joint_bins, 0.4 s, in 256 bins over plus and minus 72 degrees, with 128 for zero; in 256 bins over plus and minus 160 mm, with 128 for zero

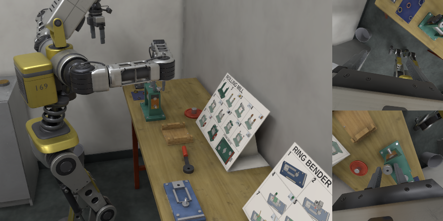R joints 90 15 -90 80 -90 89 -168, 481 -25 164, 0 1 -100, -80 60 0, 35. L joints 126 74 -95 112 -69 113 -138, 339 342 342, 0 0 -100, 0 -100 0, 110. Torso joints 440. Base. Camera -307 -1277 815, 49 74 -46, 83 -55 1

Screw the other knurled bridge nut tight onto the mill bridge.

129 128 126 128 129 126 172 48 128 128 128 128 128 128 128 255 128 128 128 128
